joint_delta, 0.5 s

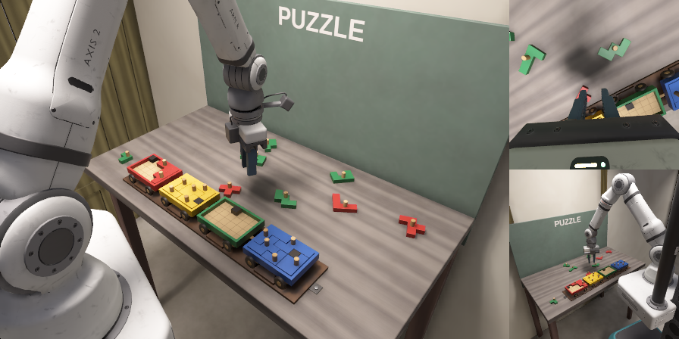R joints -27 34 116 1 30 39, 479 213 89, -1 0 -100, -22 -98 0, 25. Torso joints 434. Base. Camera 115 -399 589, 43 69 -58, 84 -55 -3

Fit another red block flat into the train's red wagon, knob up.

R672547400493553516500 B500500500
